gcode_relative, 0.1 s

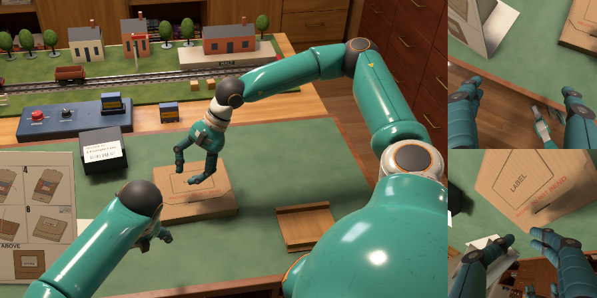R 555 -175 118, 27 41 -87, -95 -2 -31, 24, tips 0 -21 145, 12 20 146, -12 20 146. L 493 82 130, 32 -13 -94, -44 -90 -3, 126, tips 0 75 146, 12 -74 147, -12 -74 147. Base. Camera 1 482 920, 43 -63 -65, -83 -56 0

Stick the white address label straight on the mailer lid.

T1 G91 G1 X0.0 Y0.0 Z0.0 A0.0 B0.0 C0.0 S25.7
M100 (base) 3.7 6.4 -2.1
